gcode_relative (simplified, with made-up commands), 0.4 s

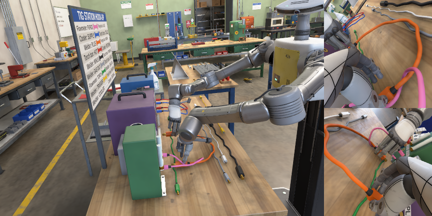R 710 -3 71, 26 -1 -97, 1 100 -1, 20, tips 16 32 133, 27 67 135, 7 69 135, -11 47 60. L 682 200 37, 21 -1 -98, 7 100 0, 36, tips 15 -26 134, 26 -79 136, 7 -78 135, -11 -44 72. Base. Camera 774 1117 650, -1 -93 -36, -99 5 -9

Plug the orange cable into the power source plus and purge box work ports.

T1 G91 G1 X0.0 Y0.0 Z0.0 A0.0 B0.0 C0.0 S4.8
T1 M100 (thumb) 0.0 0.0 1.0
T2 G91 G1 X0.0 Y0.0 Z0.0 A0.0 B-0.2 C0.3 S45.2
T2 M100 (thumb) -0.9 3.0 -0.3
